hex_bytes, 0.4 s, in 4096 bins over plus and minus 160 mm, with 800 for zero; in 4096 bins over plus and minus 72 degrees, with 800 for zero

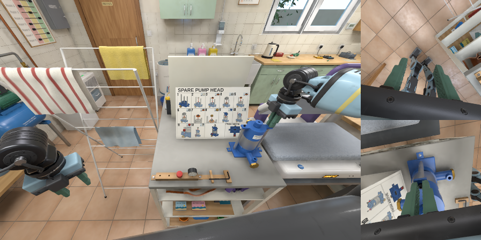R 411 372 418, 0 100 1, 7 1 -100, 8. L -338 427 169, 1 100 1, 80 -1 60, 48. Base. Head -8 40. Camera 568, 0 64 77, 100 0 0

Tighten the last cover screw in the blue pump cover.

8038038037F980ECEECB58008008008008008008FF800800800800800
